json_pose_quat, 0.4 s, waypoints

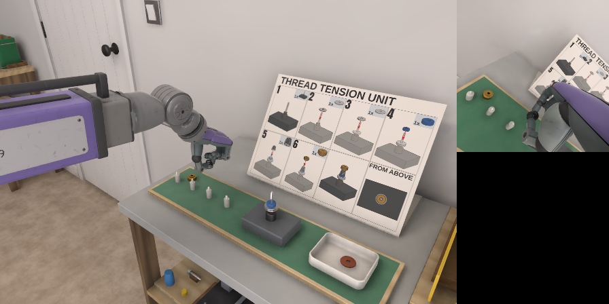R 669 42 104, 0 0 -100, 99 13 0, 0, tips 18 33 105, 19 60 105, 7 33 72, -8 29 67, -17 31 59. Base. Camera 239 -523 531, 58 66 -48, 74 -67 -3
{"arm": {"position": [0.669, 0.042, 0.104], "rotation": [0.001, -0.659, -0.752, -0.002], "gripper": 0.000, "thumb": [0.018, 0.033, 0.105], "index": [0.019, 0.060, 0.105], "middle": [0.007, 0.033, 0.072], "ring": [-0.008, 0.029, 0.067], "little": [-0.017, 0.031, 0.059]}, "base": [0.000, 0.000, 0.000]}

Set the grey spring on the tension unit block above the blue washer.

{"arm": {"position": [0.688, -0.094, 0.124], "rotation": [0.000, -0.659, -0.752, -0.001], "thumb": [0.018, 0.036, 0.102], "index": [0.019, 0.055, 0.102], "middle": [0.007, 0.033, 0.073], "ring": [-0.008, 0.029, 0.065], "little": [-0.016, 0.031, 0.060]}}
